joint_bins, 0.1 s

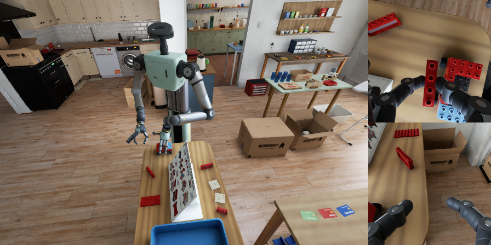R joints -8 30 -45 110 7 -30 107, 461 -37 919, 70 44 -57, 55 -84 3, 47, tips 0 -33 144, 23 102 129, 0 31 146, -23 102 129. L joints 10 36 -31 116 -76 -54 161, 423 148 933, 28 -21 -94, -73 -68 -7, 9, tips 0 15 144, 23 -86 141, 0 -11 146, -23 -80 145. Torso joints 921. Base. Camera 1146 782 1883, -69 -40 -61, -48 88 -3

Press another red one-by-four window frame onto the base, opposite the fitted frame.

128 128 128 128 128 128 128 95 128 128 128 128 128 128 128 128 128 128 128 128 123 131 122 137 131 126 126 0 128 128 128 128 128 128 128 128 128 128 128 128 128 128 128 128
